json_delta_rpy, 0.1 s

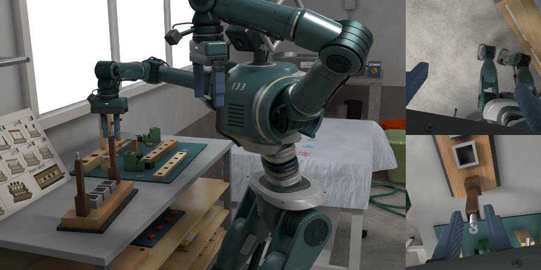R 432 -262 211, 0 0 -100, 86 -51 0, 27. L 299 297 419, 0 0 -100, 0 -100 0, 110. Base. Camera 661 1271 613, -32 -91 -26, -94 34 -2

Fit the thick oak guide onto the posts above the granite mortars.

{"right": {"position": {"x": 0.1, "y": -0.2, "z": 11.4}}}
